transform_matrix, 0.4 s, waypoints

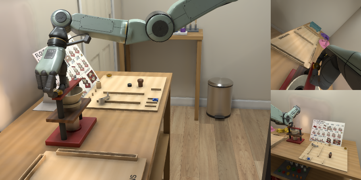R 420 638 189, 0 1 -100, -58 82 1, 9, tips 23 36 127, 24 76 128, 8 52 85, -13 49 75. Base. Camera -524 1048 582, 73 -58 -36, -63 -77 -3
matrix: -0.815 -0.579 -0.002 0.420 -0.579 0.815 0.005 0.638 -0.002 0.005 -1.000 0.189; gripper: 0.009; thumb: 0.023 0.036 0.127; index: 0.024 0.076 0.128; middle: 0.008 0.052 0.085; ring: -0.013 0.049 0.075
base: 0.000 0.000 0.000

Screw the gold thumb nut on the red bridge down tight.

matrix: -0.927 -0.374 0.002 0.420 -0.374 0.927 0.001 0.638 -0.002 0.000 -1.000 0.190; gripper: 0.000; thumb: 0.025 0.056 0.118; index: 0.028 0.056 0.120; middle: 0.008 0.052 0.078; ring: -0.013 0.050 0.071
